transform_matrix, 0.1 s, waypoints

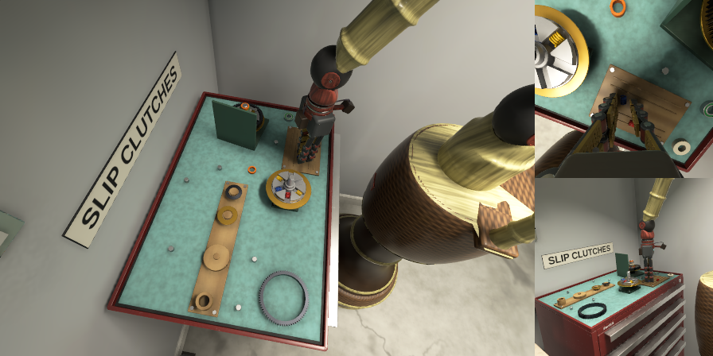R 456 77 30, 0 1 -100, 61 -79 -1, 22. Camera 452 542 609, 11 -51 -85, -94 -33 8
matrix: 0.795 0.607 -0.002 0.456 0.607 -0.795 0.005 0.077 0.002 -0.006 -1.000 0.030; gripper: 0.022

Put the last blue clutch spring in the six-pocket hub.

matrix: 0.790 0.614 0.005 0.456 0.614 -0.790 0.001 0.077 0.005 0.002 -1.000 0.030; gripper: 0.008
